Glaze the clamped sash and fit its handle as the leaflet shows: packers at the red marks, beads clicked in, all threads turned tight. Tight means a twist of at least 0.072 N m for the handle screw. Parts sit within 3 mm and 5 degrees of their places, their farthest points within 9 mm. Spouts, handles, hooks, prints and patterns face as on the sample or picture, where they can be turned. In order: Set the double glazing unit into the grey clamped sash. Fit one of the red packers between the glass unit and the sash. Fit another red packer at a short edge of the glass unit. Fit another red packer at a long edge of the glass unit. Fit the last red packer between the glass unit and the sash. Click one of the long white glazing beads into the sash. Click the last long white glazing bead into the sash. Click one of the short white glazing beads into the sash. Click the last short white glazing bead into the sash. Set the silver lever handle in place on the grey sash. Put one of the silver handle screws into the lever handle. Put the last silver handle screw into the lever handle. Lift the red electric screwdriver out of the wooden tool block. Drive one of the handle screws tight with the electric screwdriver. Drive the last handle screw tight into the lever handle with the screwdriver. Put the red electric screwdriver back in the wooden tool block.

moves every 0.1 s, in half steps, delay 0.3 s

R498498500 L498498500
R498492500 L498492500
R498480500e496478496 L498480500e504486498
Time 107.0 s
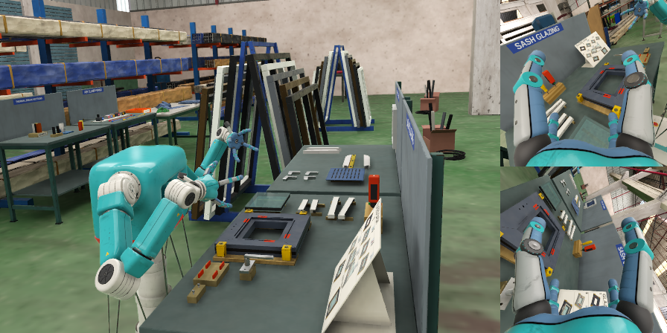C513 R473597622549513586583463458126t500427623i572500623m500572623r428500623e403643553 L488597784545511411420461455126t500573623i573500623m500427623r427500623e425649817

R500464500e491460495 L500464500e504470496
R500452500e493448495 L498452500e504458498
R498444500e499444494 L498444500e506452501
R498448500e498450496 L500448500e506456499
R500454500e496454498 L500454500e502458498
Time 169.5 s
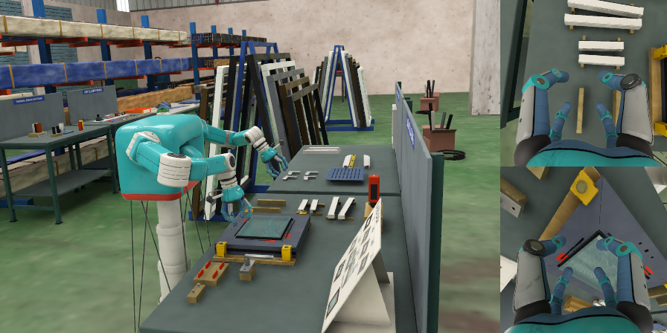C513 R482642665518598500527495596059t500460623i533500623m500533623r467500624e438578602 L530635804555582488543460419060t500537623i537500623m500464623r463500623e465603871

R458510431497456511500t500514496i485500494m500485494r515500494
R458518435498456509500t500497502i512500504m500512504r488500504
R456526442498458507500t500496502r489500504
R452532452499462504500
R450532459499466504500
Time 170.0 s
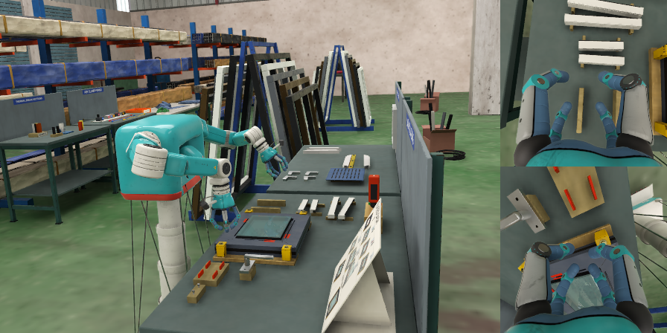C513 R472643646506600499486501599031t500474621i519500620m500519620r481500619e422569595 L529635804555582489543460419060t500537623i537500623m500464623r463500623e465603871

R456532471499474504500
R466532483501482504500
R479532494501490502500
R489532497501496502500
R496528499
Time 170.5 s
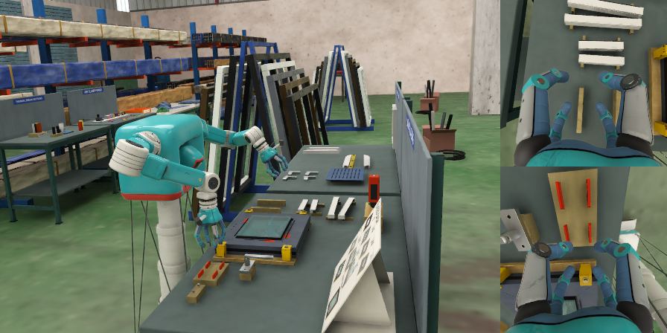C513 R460652634502600500455501589045t500470623i529500623m500529623r471500623e409566593 L529634804555582489543460419060t500537623i537500623m500464623r463500623e465603871

R500524500
R500516500
R498508501
R498502501
hold
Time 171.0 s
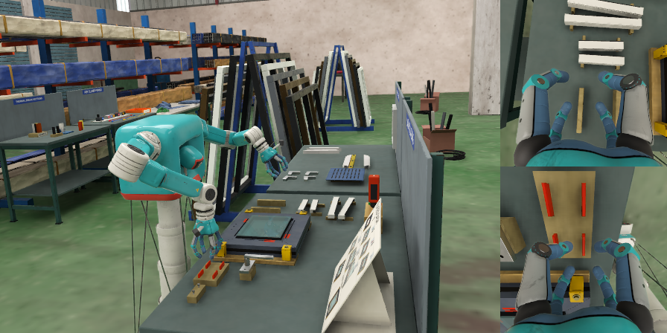C513 R457660633500600501451499587046t500470623i529500623m500530623r471500623e409570593 L529634804555582489543460419060t500537623i537500623m500464623r463500623e465603871

hold
hold
R501504502t500505500i496500500m500496500r505500500
R499512502
R499518502t500505500i496500500m500495500r506500500
R499520502499500498500t500505500i495500500m500495500r506500500
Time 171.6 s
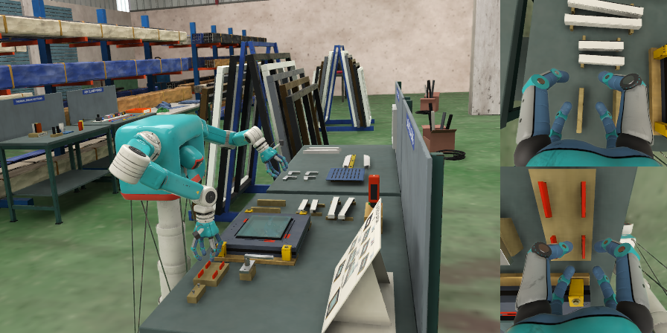C513 R457662633500600501451500587046t500470623i529500623m500530623r471500623e409571593 L529635804555582489543460419060t500537623i537500623m500464623r463500623e465603871

R501518502t500505500m500495500r506500500
R500510500t500505500i496500500m500495500r506500500
R500504500t500505500i495500500m500495500r506500500
Rt500505500m500495500r506500500
Rt500505500i495500500m500495500r506500500
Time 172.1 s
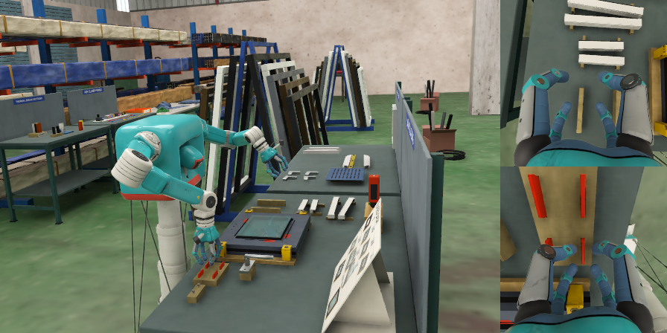C513 R457666633501600501451500587034t500477623i524500623m500524623r477500623e411574593 L529635804555582489543460419060t500537623i537500623m500464623r463500623e465603871

Rt500505500i495500500m500495500r506500499
Rt500505500i495500500m500495500r506500499
Rt500505500i495500500m500495500r506500500
Rt500505500i495500500m500495500r505500500
Rt500505500i495500500m500495500r505500500
